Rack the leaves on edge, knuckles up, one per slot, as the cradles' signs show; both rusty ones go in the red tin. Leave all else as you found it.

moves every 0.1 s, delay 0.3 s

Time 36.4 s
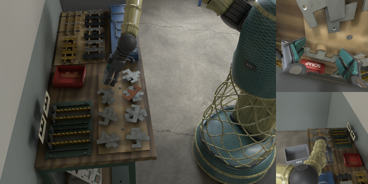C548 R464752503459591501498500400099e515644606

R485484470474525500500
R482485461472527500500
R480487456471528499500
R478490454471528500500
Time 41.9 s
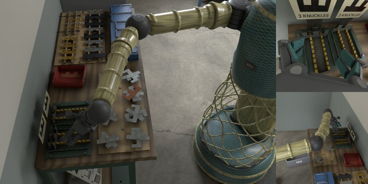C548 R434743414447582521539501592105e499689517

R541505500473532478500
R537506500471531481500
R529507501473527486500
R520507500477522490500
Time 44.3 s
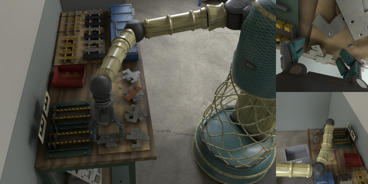C548 R468755414508591459598500519099e495719553

R501494500
R501488500
R501481500
R498479501503497503500
R494480504507492509500
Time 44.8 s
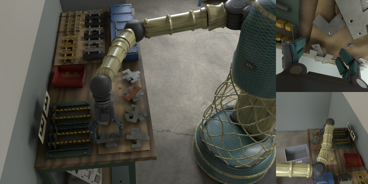C548 R468754414508591459598499519099e495719553

R485483508512486516500
R473483515517481522500
R463485521521478527500e499469490
R457488525522477529500e499471495
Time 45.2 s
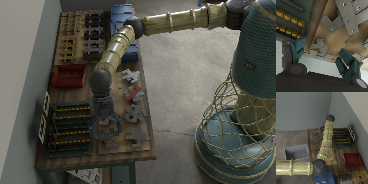C548 R466746416503594466596507527099e494713551

R454492527522476529500e498474501
R451495528522476529500e499482506
R450496527522476529500
R451499526522476529500
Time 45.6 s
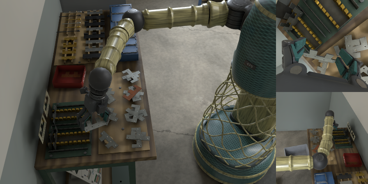C548 R450740425472595490574528561099e493700547

R452502525521476530500
R451504524521476530500
R456507520520478527500
R464509515517481523500
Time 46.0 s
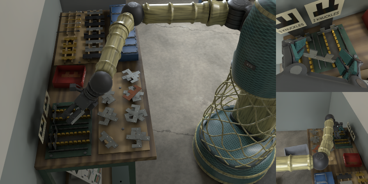C548 R428739436436577501534527590099e493693552

R476510508512485517500
R486509504508490511500
R494506501504495507500
R499503500502498503500
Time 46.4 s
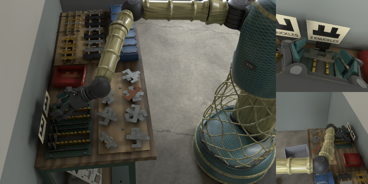C548 R410743443413549495498507600099e493692560

hold
hold
hold
R501502500
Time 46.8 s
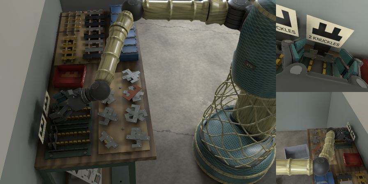C548 R408745444410542491491500600099e493693562

R501505500
R500509500
R500511499
R501510499
R501507500
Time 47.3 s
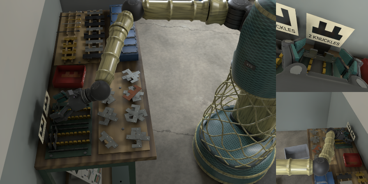C548 R408746444410542491491501600099e493693562

hold
hold
hold
R501499500500500501510
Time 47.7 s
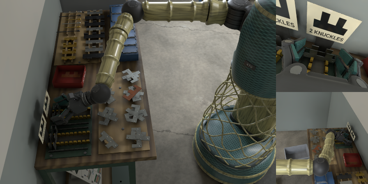C548 R408750444410542491491501600099e493695561

R501499500500500501507
R500500500500500500500
hold
R503497500
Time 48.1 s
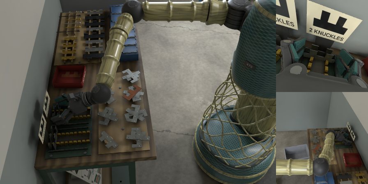C548 R408751444409541491491501600106e493695561

R507492500
R513488500500500496500
R520487500500502490500e501492507
R532486501501504482500e501488505
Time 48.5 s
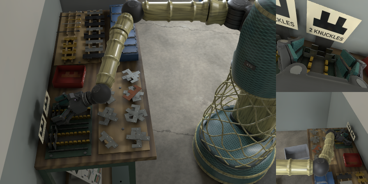C548 R408750444410542491491501600106e493695561

R546487500502504475500e501485504
R557487499501505471500
R563490499501506469500
R565494499500506468500
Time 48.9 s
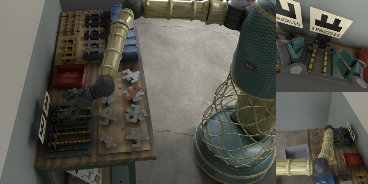C548 R419745445419558494494501600106e493692564

R564496498500506467500
R565497498499506467500e500504498
R566499498498506466500e499509497
R565502498497506465500e499515501
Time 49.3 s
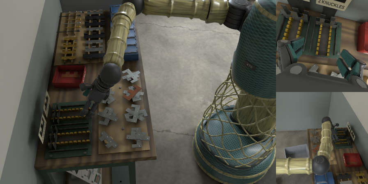C548 R446741445451587500502501600106e493686564

R564504498496506465500
R557509498496505467500
R545510498496505470500
R531511499497504476500
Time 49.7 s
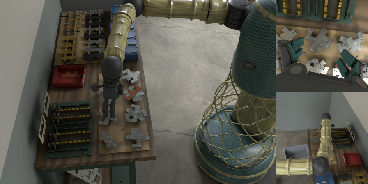C548 R474741444497600499511501599106e493689564

R517510499497503483500
R507507499498502490500
hold
R501501500
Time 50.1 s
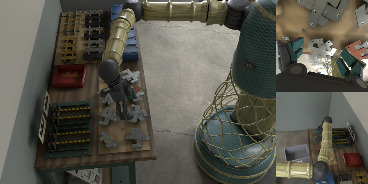C548 R491745444535594494518500598106e493698566

hold
hold
hold
R500504500
R501508500501499500500
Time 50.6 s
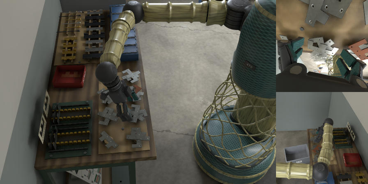C548 R492747444540591492519500598106e493700567

R501512500e500509497
R501513500
R501512500
R500508500
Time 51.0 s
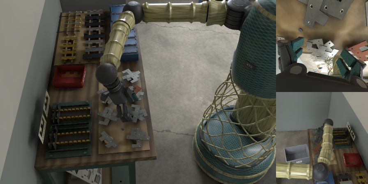C548 R492749444540591493518499598106e493701566

R500505500
hold
hold
hold
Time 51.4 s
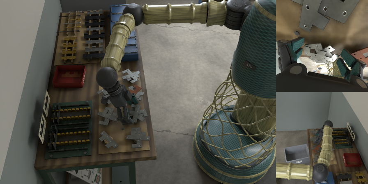C548 R492754444540591493518499598106e493704566

R501499499500500500484
hold
hold
hold
R500498500
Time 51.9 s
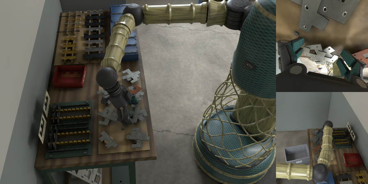C548 R492754444540591493518499598102e493704566

R500494500
R501488500
R501482500
R497478498501499504500
R490478496502498511500
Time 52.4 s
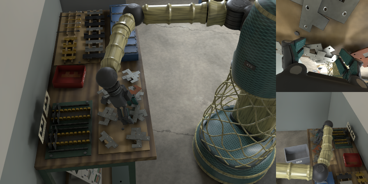C548 R492753444540591493518499598099e493704566

R478480490504496520500
R463482482504495528500e499475474
R450485477504494532500e500475470
R444490475504494534500e501478469
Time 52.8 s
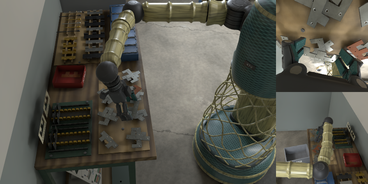C548 R490745444533594495517499599099e493698565

R441493474503495535500
R440496473502495534500
R440498473501494534500
R439500474501494534500
